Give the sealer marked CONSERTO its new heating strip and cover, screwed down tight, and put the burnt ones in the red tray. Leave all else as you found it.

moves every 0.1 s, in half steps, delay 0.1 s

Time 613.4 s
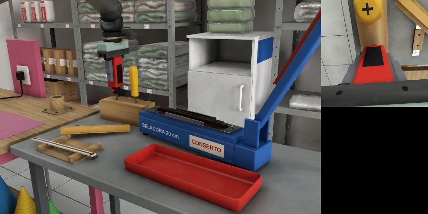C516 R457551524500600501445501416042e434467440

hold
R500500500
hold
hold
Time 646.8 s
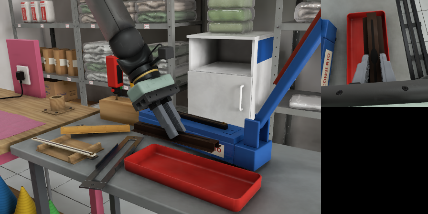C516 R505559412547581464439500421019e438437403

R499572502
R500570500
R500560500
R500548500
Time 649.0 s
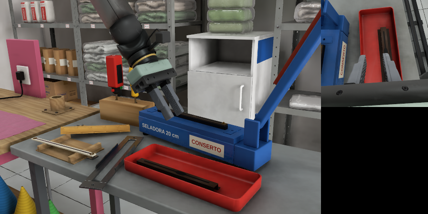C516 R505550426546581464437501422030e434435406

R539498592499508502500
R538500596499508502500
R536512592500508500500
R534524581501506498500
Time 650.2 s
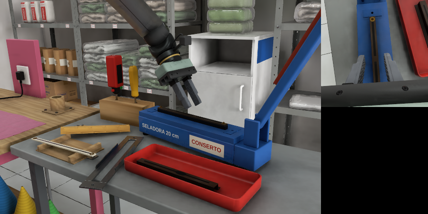C516 R518557461542581459430500428034e445463425

R500528500
R500532500
R500526500
R500516500
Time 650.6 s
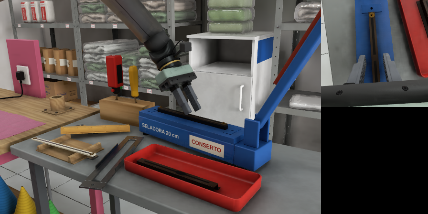C516 R518562461542581459430500428031e446465426

R500506500
hold
R500500500500500500478
hold
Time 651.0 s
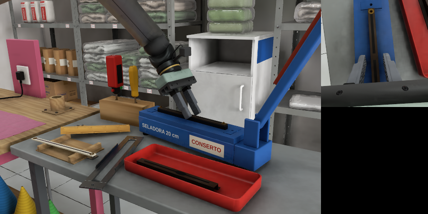C516 R518564461542581459430500428031e446467427

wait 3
R500500500500500500495
hold
hold
R500486500
R498470499
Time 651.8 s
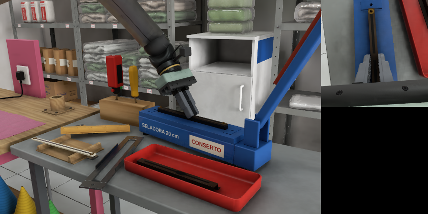C516 R518564461542581459430500428013e446467427

R496456492e496468482
R493452480e494458475
R482468451500496500500e486442465
R471492426500494500500e482434457
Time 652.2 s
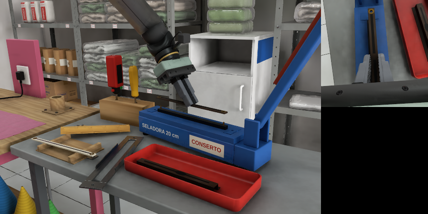C516 R517554458542581459431500428013e445460423

R468502413500494500500e482438454
R466504412500494500500e481444456
R468504413499492502500
R475504414499492502500
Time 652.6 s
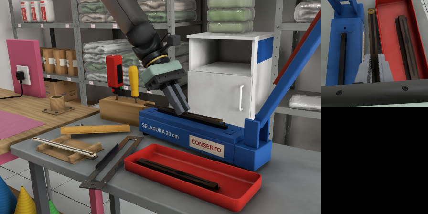C516 R509555439545581462435500424013e440446413

R497510418500494500500
R521514426500496500500
R536516449
R538512473
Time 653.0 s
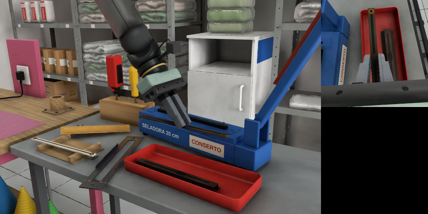C516 R511557421546581464438500421013e439440406

R524506491
R508502499
hold
hold
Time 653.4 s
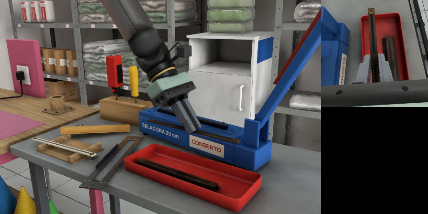C516 R515559419546581464438500421013e442442405

R499520502
R499542502499500502500
R500562500
R501572498497498500500e532548521
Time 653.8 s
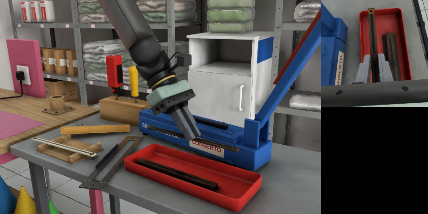C516 R515565419546581463438499421013e443445407

R500570500497498500500e528548519
R499560502e520542520
R499548502
R502538501500500500511
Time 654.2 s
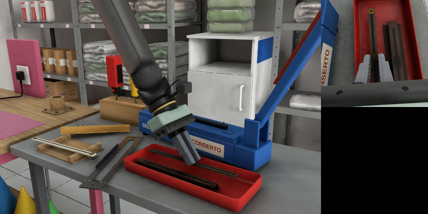C516 R515580419546581463439498421013e449455411

R500522500
hold
R500502500
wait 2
R500478500
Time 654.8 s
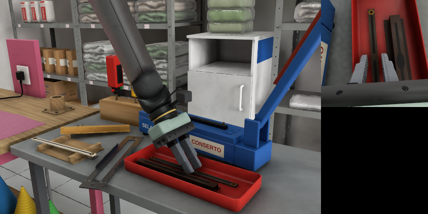C516 R515583419546581462439498421024e451459413

R500450500
R500422497
R494412501
R465430514502498501500
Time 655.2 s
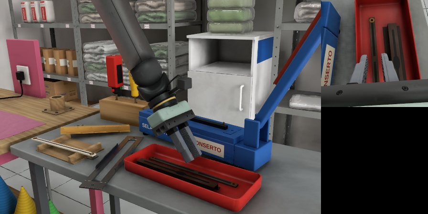C516 R515573419546581462439498421024e447451410

R435460523
R416484529500498500500e460466513
R409498531500496500510e462476517
R406504535500496500500
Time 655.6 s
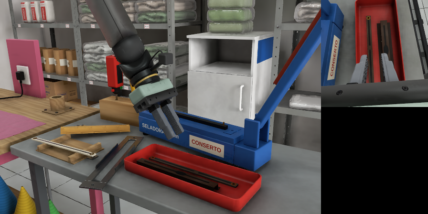C516 R502563424546581464440498420024e438441409

R406504535500496500500
R405504533502496501500
R406504532502496501500
R408504533500496500500
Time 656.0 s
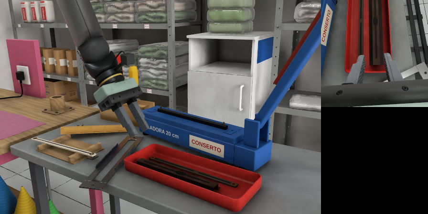C516 R481564431547581466443499418034e429436415

R406504535500496500500e468492523
R405504533502496501500e469494522
R406506532502496501500e468498526
R410518533
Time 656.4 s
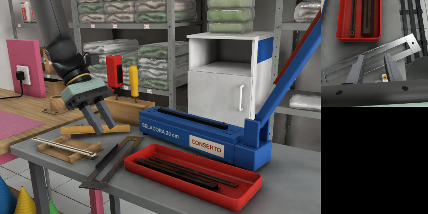C516 R460564439549582469446500416034e421434420

R418532529500498500500
R443540519
R469540512
R488526506
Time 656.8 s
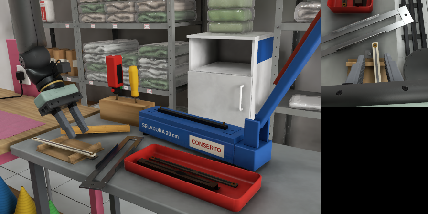C516 R442570445550581470447500415034e416438429

hold
hold
hold
R500514500500498503496
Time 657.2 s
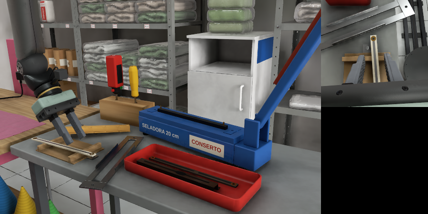C516 R441574445549582470447500415034e416441432

R498528499
R500532500
R499528502
R500516500
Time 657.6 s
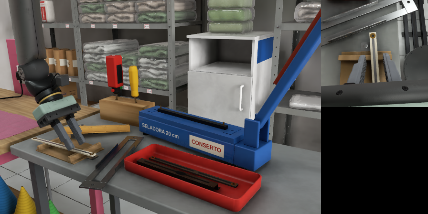C516 R441579445549582470448500415030e417444435

hold
R500500500
R500500500500500500479
hold
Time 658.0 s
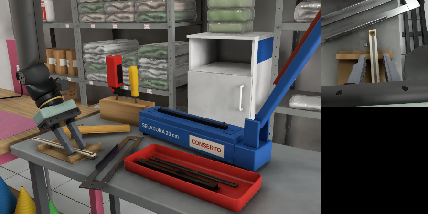C516 R441581445549582470448500415030e417446436

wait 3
R500500500500500500495
hold
hold
R500474500
R506446502
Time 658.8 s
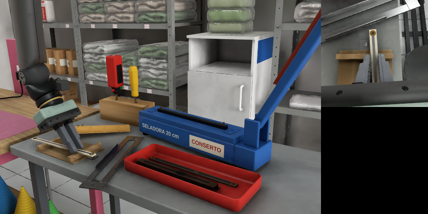C516 R441581445549582470448500415013e417446436

R526428502
R548422503
R564424505e509458439
R575434507500502500500e515472446
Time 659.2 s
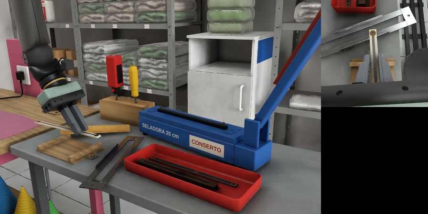C516 R446566446548582470448500415013e416435426

R588454509500504500500e524490465
R597474508500506500500
R601490509500508500500
R603498510501508498500
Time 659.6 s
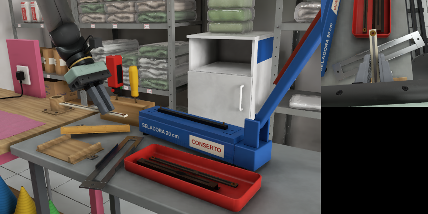C516 R465555448547582469445499416013e421432417

R601500509501510498500
R601500509501510498500
R603500510500508500500
R603502510500508500500
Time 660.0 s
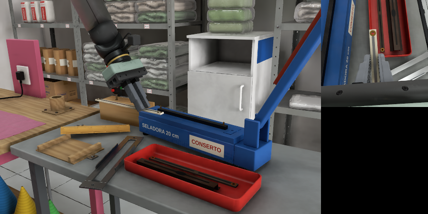C516 R488555450545582465439500421013e431440417

R601502509501508498500e550550500
R601500509501508498500e550556500
R601500509500508500500e546562505
R594504508500508500500e544566508
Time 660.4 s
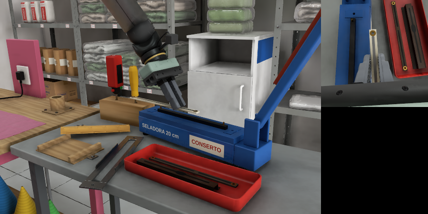C516 R511555452542583462434499425013e442451418

R566520505500506497500
R538534503
R514524505501500498500
hold
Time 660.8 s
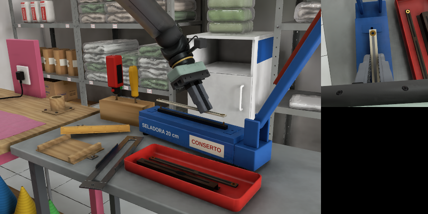C516 R527559453541582460431499428013e450464420

hold
R498506499499500502500
R498510496
R497506498497498500500
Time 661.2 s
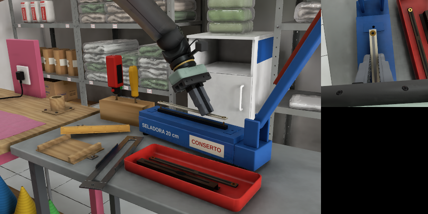C516 R527561453540582460430499428013e450465420

R498500499
R500500500500500500500
hold
hold
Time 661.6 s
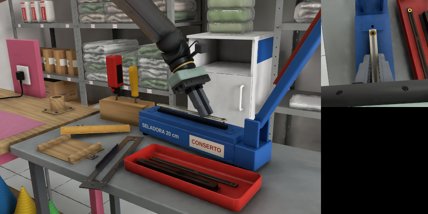C516 R527561453540582460431498428013e450465420

hold
R502502501
R502506501
R500508500
R500506500
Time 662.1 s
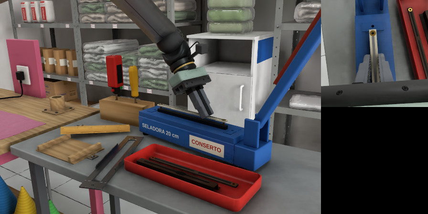C516 R527562453540582460431498428013e450466420

R500506500
R500506500
R500506500
R500506500
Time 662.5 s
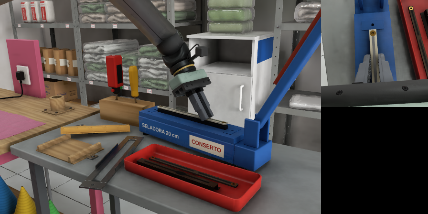C516 R527563453540582460431499428013e451467421

hold
hold
R500500500500500500516
hold
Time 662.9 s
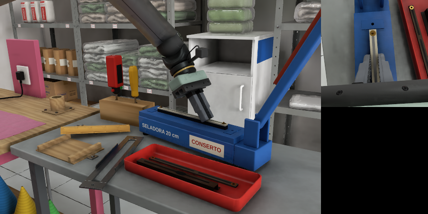C516 R527564453540582460431499428013e451467421

hold
hold
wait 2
R497476500
R493450502500498500500
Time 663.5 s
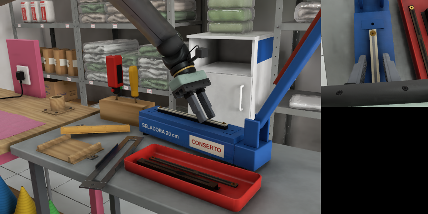C516 R527564453540582460431499428029e451467421

R475434514500488500500
R455438526500478500500
R438458536500472500500
R427484540502468501500e465448494
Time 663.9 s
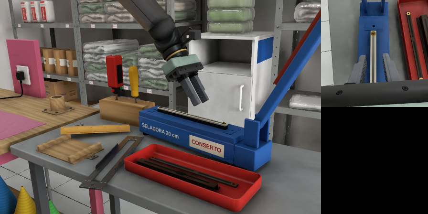C516 R521552456544582464438499422029e445456419

R424498545502466501500e466458495
R423500542500466500500
R422504544500464500500
R422508544502466501500
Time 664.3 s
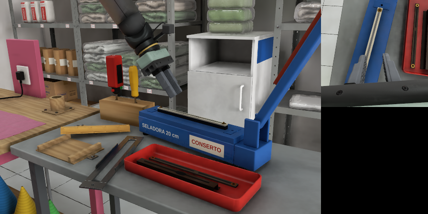C516 R505550465552582477460499408029e437445418

R423514542500466503500
R425520543499466502500
R422528544500466500500
R421534545502466501500e480498520
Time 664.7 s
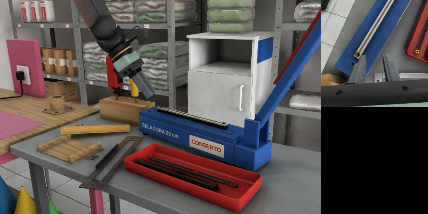C516 R487553475555583491486499401029e429441421

R422540544502466501500e486506522
R422548544502466501505
R424554541500470500500
R434558535500476500500
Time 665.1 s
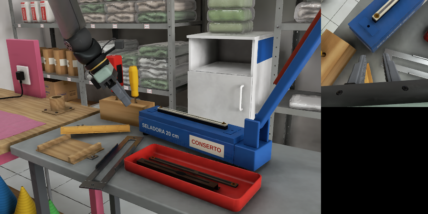C516 R469562485555583507513500401029e425442426

R454558525502486501500
R474546515502494501500
R488526506500498500500
hold
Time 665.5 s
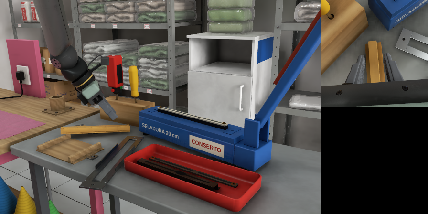C516 R458574491554583514525500403034e422448435

hold
hold
R502502501495500504496
R503508502490500507500
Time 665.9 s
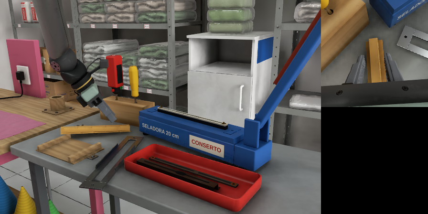C516 R458575491554583513525500403034e422449435

R503518502488498509500
R500524500490498507500
R498528499494500505500
R498528499
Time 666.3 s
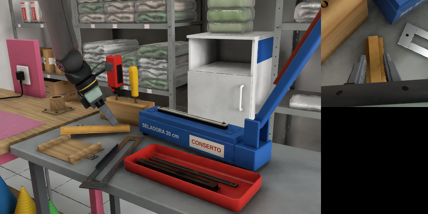C516 R458579491549587507526493404030e425452436

R500516500
hold
hold
R500500500500500500484
hold
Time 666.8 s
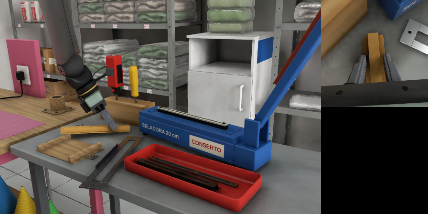C516 R458582491548587507526493404030e426455438

hold
R500500500500500500493
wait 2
R500476500500500500504
R500448500
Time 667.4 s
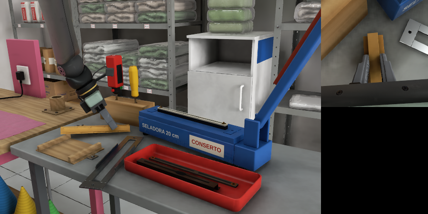C516 R458582491548587507526493404018e426455438

R500424497
R502410497500502500500e492444454
R517408490501508498500e497450450
R534418481501514498500
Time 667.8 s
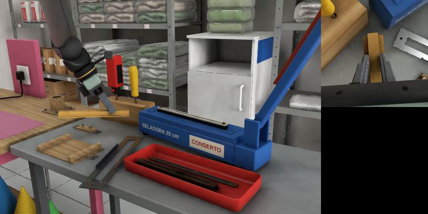C516 R458566491548587507525493403019e424445430

R554450471501522498500
R573480463500530497500
R581496459500534497500
R580500457502534497500
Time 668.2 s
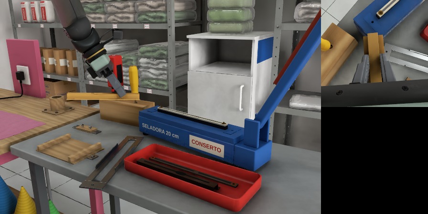C516 R470554484550586499509494401019e426439423

R578500456502534497500
R580500457501534496500
R580500457501534496500
R578500456501534496500e534526491
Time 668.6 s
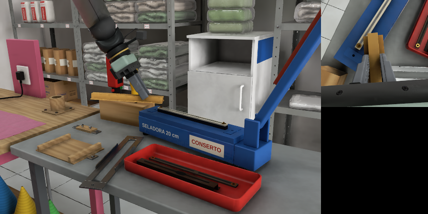C516 R488554475550585486482495402019e431443422

R578500456502534497500
R578500456502534497500
R577500458501534496500
R577498458501534496500
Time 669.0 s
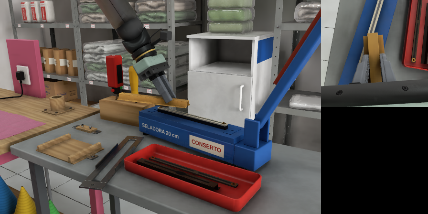C516 R505554465547584474456497410019e439449420

R577500458501534496500
R573504460502532497500
R550520473502522497500
R526532485500512497500
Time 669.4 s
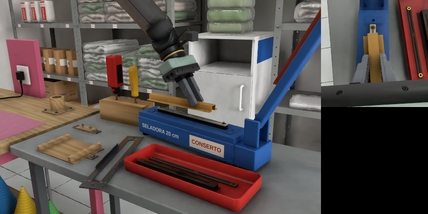C516 R523554456541584463434499425019e447459419

R509524494
hold
hold
hold
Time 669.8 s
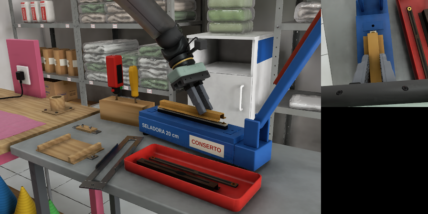C516 R526559454540583461430500428019e449464421

R500506500502500501500
R501512498
R501510498
hold
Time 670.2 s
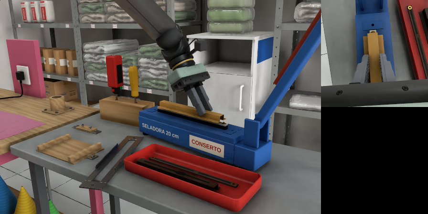C516 R526560454540583462430500428019e449464420

hold
hold
R500502500
R500506500
R500510500
